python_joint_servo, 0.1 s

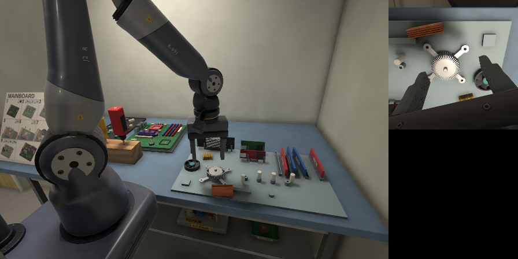R joints 46 21 115 1 45 117, 282 -224 112, 1 1 -100, -28 96 1, 74. Torso joints 539. Base. Camera -183 -334 424, 86 28 -42, 27 -96 -7
arm.servo_j([0.801, 0.363, 2.001, 0.021, 0.781, 2.039])
arm.gripper.move(0.074)
torso.move(0.539)
base.move(0.000, 0.000, 0.000)

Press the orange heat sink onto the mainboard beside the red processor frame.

arm.servo_j([0.941, 0.411, 2.000, 0.012, 0.729, 1.992])
